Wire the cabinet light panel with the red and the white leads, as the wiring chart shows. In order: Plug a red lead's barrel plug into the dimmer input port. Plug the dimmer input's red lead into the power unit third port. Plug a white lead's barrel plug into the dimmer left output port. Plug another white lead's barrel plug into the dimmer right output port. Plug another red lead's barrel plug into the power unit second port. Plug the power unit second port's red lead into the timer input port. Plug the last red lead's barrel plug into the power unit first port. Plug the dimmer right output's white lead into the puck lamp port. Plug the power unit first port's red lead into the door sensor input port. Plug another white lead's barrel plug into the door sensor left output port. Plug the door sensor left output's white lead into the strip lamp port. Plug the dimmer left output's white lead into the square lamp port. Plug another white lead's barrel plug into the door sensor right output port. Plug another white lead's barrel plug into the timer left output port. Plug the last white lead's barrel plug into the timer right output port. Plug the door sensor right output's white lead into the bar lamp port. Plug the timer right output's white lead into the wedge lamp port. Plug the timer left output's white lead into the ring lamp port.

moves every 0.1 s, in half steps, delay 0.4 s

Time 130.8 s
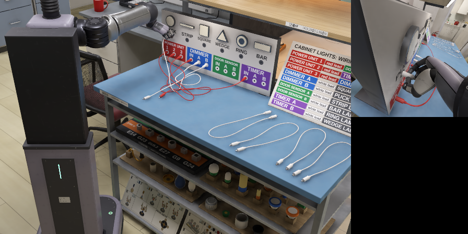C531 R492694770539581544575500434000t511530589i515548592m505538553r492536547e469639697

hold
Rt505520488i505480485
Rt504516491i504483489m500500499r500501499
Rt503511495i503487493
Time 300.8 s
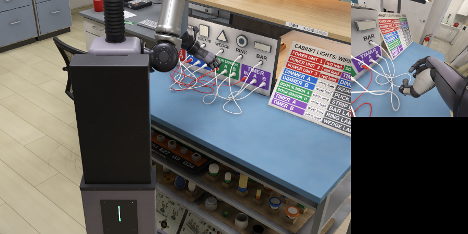C531 R540684661537582544576500435013t515522590i514557592m505537563r492534556e501584623

hold
hold
R497500503
hold
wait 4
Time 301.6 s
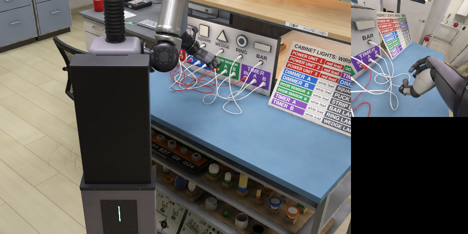C531 R540684661536582543576500435013t515522590i514557592m505537563r492534556e500583623

hold
hold
hold
hold
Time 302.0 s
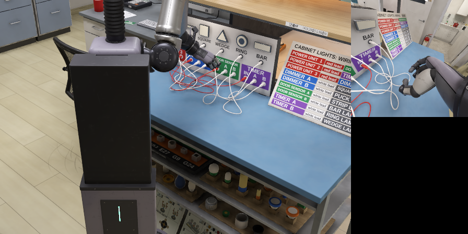C531 R539684661536582543576500435013t515522590i514557592m505537563r492534556e500584623

hold
hold
hold
hold
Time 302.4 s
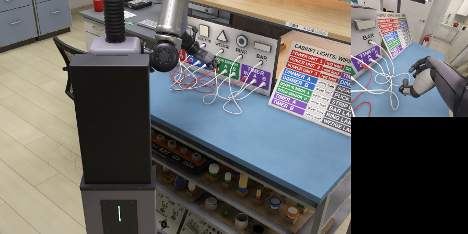C531 R539684661536582543576500435013t515522590i514557592m505537563r492534556e500584623

done
